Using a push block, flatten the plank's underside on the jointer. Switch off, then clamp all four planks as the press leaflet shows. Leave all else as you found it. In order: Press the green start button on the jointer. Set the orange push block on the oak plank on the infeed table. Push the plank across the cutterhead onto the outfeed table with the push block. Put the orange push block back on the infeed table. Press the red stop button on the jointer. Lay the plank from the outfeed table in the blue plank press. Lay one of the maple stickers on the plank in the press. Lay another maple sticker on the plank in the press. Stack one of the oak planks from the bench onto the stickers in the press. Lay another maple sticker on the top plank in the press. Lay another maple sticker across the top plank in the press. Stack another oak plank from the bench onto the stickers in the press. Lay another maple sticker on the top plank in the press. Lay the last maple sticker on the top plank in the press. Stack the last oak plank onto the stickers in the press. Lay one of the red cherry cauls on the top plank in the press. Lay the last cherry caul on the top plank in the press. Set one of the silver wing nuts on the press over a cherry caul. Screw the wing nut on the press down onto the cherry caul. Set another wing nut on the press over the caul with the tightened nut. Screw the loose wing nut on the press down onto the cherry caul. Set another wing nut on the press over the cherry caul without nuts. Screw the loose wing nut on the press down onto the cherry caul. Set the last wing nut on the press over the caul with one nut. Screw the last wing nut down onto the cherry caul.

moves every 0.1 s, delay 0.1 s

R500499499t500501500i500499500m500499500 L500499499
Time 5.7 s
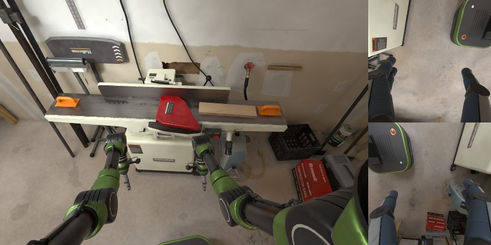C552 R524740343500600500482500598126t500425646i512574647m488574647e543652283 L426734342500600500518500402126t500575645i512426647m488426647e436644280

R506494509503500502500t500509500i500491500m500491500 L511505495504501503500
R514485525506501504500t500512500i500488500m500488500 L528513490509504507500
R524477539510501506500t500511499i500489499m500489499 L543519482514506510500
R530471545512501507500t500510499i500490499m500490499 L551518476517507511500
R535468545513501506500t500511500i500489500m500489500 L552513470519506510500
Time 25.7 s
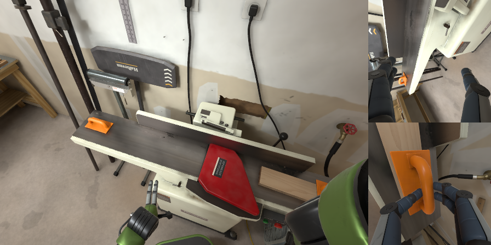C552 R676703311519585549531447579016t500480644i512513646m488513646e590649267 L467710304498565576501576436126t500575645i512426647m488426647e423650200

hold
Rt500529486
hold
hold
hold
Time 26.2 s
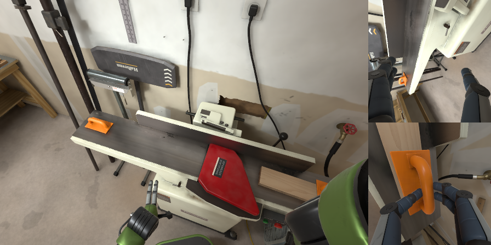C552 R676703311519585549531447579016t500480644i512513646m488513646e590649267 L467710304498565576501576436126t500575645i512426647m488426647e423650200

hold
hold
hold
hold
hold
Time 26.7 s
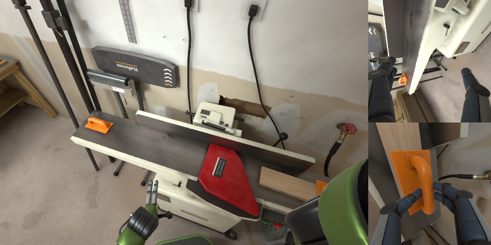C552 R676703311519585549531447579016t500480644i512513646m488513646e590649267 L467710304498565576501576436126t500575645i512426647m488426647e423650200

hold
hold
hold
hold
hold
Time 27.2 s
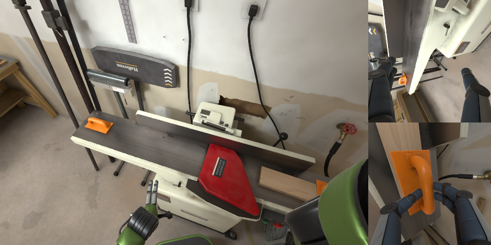C552 R676703311519585549531447579016t500480644i512513646m488513646e590649267 L467710304498565576501576435126t500575645i512426647m488426647e423650200

R504512497
R508524495500501500500
R509529495
R507526496
R503520498
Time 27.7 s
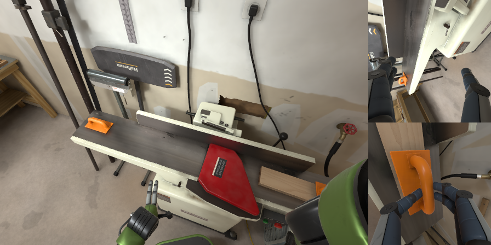C552 R679711309519585549532447579016t500480644i512513646m488513646e592647267 L467710304498565576501576435126t500575645i512426647m488426647e423650200

R500516498
R499509499
R499504499
hold
hold
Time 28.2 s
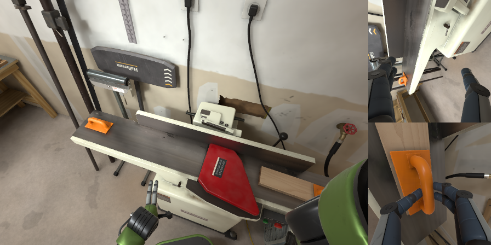C552 R679715309520585549532447579016t500480644i512513646m488513646e593647267 L467710304498565576501576436126t500575645i512426647m488426647e423650200

hold
hold
R499500499
R499501499
hold
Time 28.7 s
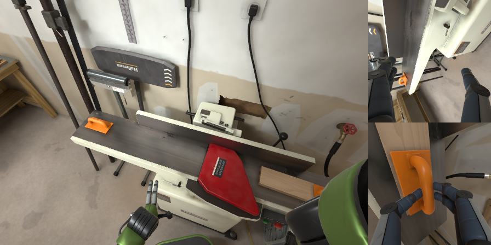C552 R679715309520585549532447579016t500480644i512513646m488513646e593647267 L467710304498565576501576436126t500575645i512426647m488426647e423650200

R499501500
hold
hold
hold
hold
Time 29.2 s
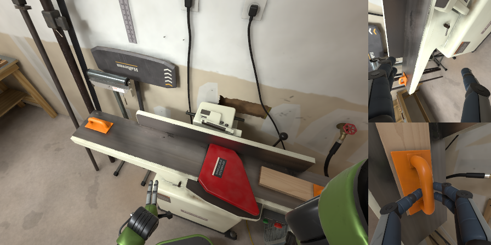C552 R679716309520585549532447579016t500480644i512513646m488513646e593647267 L467710304498564576501576436126t500575645i512426647m488426647e423650200

hold
R499501500t500520492i500482491m500483492
Rt500505499i500495499m500496499
R499502499t500499500i500501500m500501500
Rt500498500i500502500m500502500
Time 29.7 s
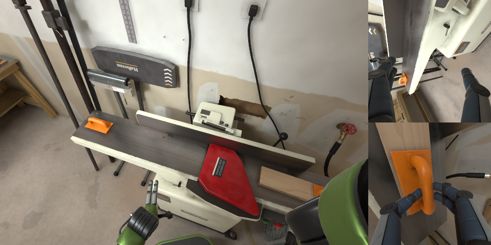C552 R679716309520585549532447579018t500479644i512513646m488514646e593647267 L467710304498564576501576436126t500575645i512426647m488426647e423650200

R499503499t500497500i500503500m500503500
R499503500t500495500i500506500m500506500
R499504501i500510500m500509500
R500506503t500499501i500508500
R501509505
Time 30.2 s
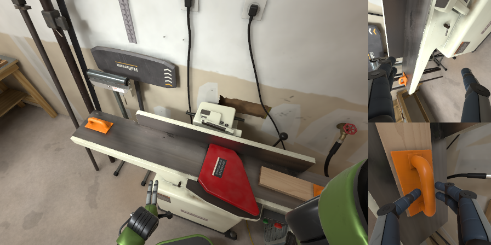C552 R679718309520585549532447579033t500473645i512523646m488523646e593647267 L467710304498565576501576435126t500575645i512426647m488426647e423650200

R502509506
R501507504
R500504502
hold
hold
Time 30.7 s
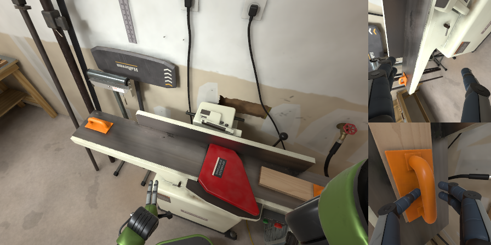C552 R680721311520585549532447579034t500474645i512525646m488525646e595646268 L467710304498565576501576435126t500575645i512426647m488426647e423650200

hold
hold
hold
R498500500t500508500i500492500m500492500
R497501500t500512500i500488500m500489500
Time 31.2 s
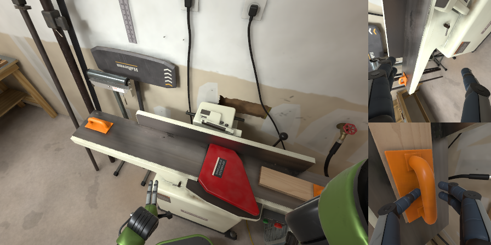C552 R680721311520585549532447579031t500476645i512524646m488523646e595646269 L467710304498565576501576435126t500575645i512426647m488426647e423650200

R496502501t500512500i500488500m500489500
R495502501t500504499i500497499m500497499
R495502501t500514494i500489496m500489496
R494503501t500502500i500499500m500499500
R495503501t500510496i500492498m500492498
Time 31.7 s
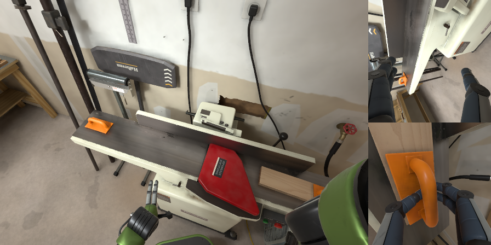C552 R678722312520585549532447579000t500492643i512510645m488510644e594647269 L467710304498565576501576436126t500575645i512426647m488426647e423650200

R494503501t500496503i500501502m500502502
R491501503t500503499i500497499m500498499
R487500504t500510496i500492497m500492497
R484500506t500496502i500502501m500501501
R482501505
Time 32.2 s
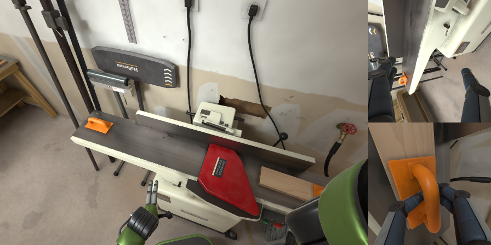C552 R675723313520585549532447579000t500497642i512506644m488506644e591648268 L467710304498565576501576436126t500575645i512426647m488426647e423650200

R486505503
R491511501m500502501
R494515499
R495517499501499500500t500497501
R493516502t500493502
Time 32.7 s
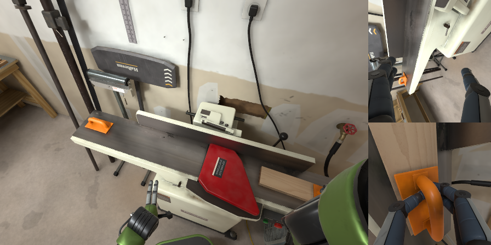C552 R672726314520585549532447579000t500496642i512511646m488510646e589649268 L468710304499564576501576436126t500575645i512426647m488426647e424650200

R490513507t500489504
R485511513t500486506
R480510518499499501500t500483508
R475510522t500480509
R473510524t500478509
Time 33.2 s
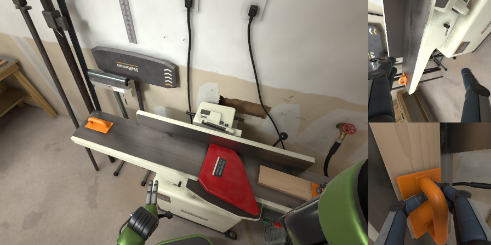C552 R668726318521584549531446579000t500498640i512511647m488510646e586650269 L468710305498564577501577436126t500575645i512426647m488426647e424650201

R472510526500498501500t500476510
R472511527t500474510i500499500
R472511527500498502500t500472510
R471512527t500471509
R471513527499498502500t500469509
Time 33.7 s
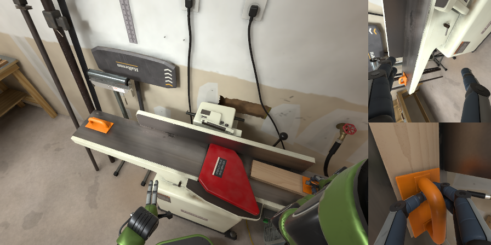C552 R660726327520584550529446579000t500496642i512511647m488510646e581652271 L468710305499564577501577436126t500575645i512426647m488426647e424650201

R471513526499498502500t500468509
R470514525t500467509
R468514523499498502500t500466508
R467515519t500466508
R465515516t500465508
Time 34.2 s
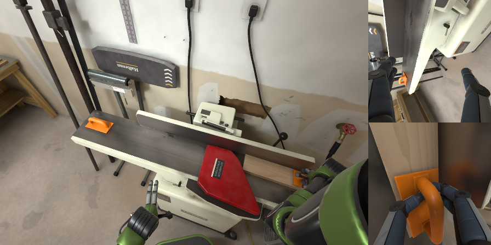C552 R651725336520584551528446579000t500494643i512511647m488510646e577653272 L468710305499564577501577436126t500575645i512426647m488426647e424650201

R464516513t500465508
R463516512t500464507
R463516511
R463516511t500463507
R463516510t500463507
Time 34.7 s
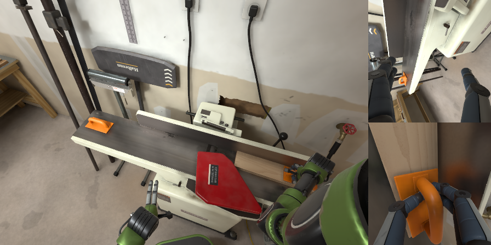C552 R640725342520584551527445579001t500493643i512511647m488510646e571655271 L468710305499564577501577436126t500575645i512426647m488426647e424650201

R463516510t500462507
R463516510
R463516510
R463517510
R465517509
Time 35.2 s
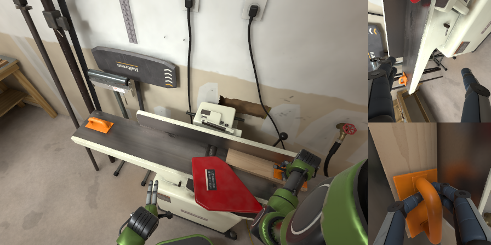C552 R629725346520584551527445579002t500492643i512511647m488510646e565656268 L468710305499564577501577436126t500575645i512426647m488426647e424650201

R473517507
hold
R488516501
hold
hold
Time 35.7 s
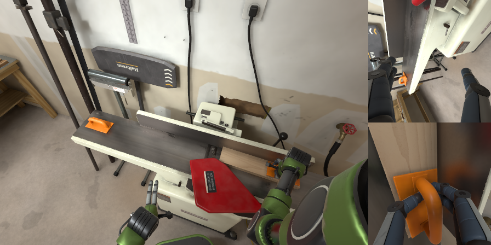C552 R623725348519584551527445579002t500492643i512511647m488510646e563656268 L468710305499564577501577436126t500575645i512426647m488426647e424650201

hold
hold
hold
hold
hold
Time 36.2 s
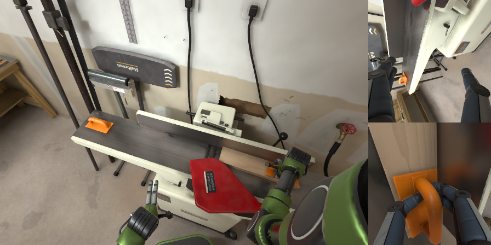C552 R622725348519584551527445579002t500492643i512511647m488510646e563656267 L468709305499564577501577436126t500575645i512426647m488426647e424650201

hold
hold
hold
hold
hold
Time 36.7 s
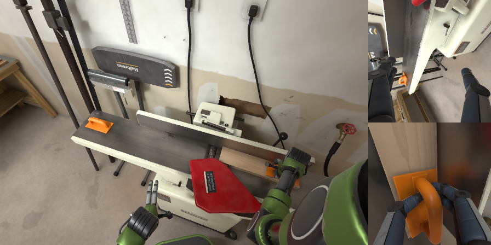C552 R622725348519584551527445579002t500492643i512511647m488510646e563656267 L468709305499564577501577436126t500575645i512426647m488426647e424650201

hold
hold
hold
hold
hold
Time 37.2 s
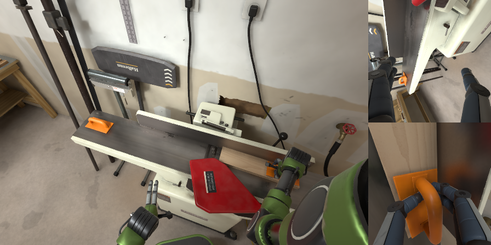C552 R622725348519584551527445579002t500492643i512511647m488510646e563656267 L468709305499564577501577436126t500575645i512426647m488426647e424650201

hold
hold
hold
hold
hold
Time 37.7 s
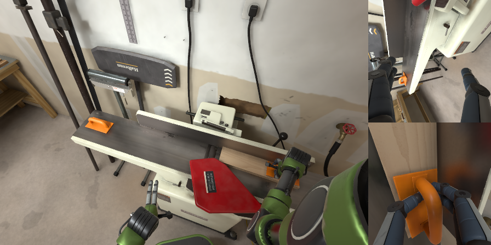C552 R622725348519584551527445579002t500492643i512511647m488510646e563656267 L468709305499564577501577436126t500575645i512426647m488426647e424650201

hold
hold
hold
hold
hold
